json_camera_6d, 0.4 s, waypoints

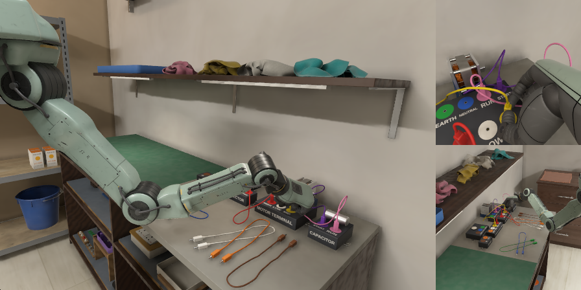R 251 207 890, 3 65 76, 100 3 -6, 0, tips 22 43 128, 24 68 131, 8 54 76, -14 52 68. Base. Camera 468, 3 -97 -25
{"arm": {"position": [0.251, 0.207, 0.890], "rotation": [0.066, -0.757, 0.650, 0.997, 0.033, -0.063], "gripper": 0.000, "thumb": [0.022, 0.043, 0.128], "index": [0.024, 0.068, 0.131], "middle": [0.008, 0.054, 0.076], "ring": [-0.014, 0.052, 0.068]}, "base": [0.000, 0.000, 0.000]}

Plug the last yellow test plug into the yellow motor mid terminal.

{"arm": {"position": [0.250, 0.219, 0.894], "rotation": [0.064, -0.760, 0.647, 0.998, 0.034, -0.059], "gripper": 0.000, "thumb": [0.026, 0.069, 0.112], "index": [0.030, 0.043, 0.113], "middle": [0.009, 0.054, 0.076], "ring": [-0.014, 0.052, 0.068]}, "base": [0.000, 0.000, 0.001]}
